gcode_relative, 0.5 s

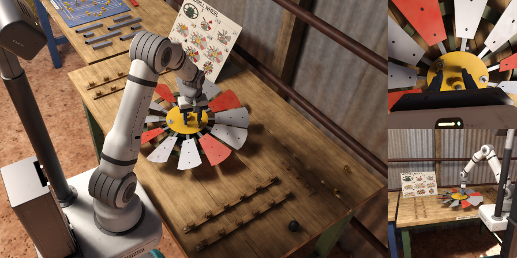R 486 260 99, 0 0 -100, -96 29 0, 46. Base. Camera -79 -660 1202, 36 58 -73, 86 -51 2

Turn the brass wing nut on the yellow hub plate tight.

G91 G1 X6.7 Y-23.5 Z-0.2 A0.0 B0.0 C0.0 S46.6
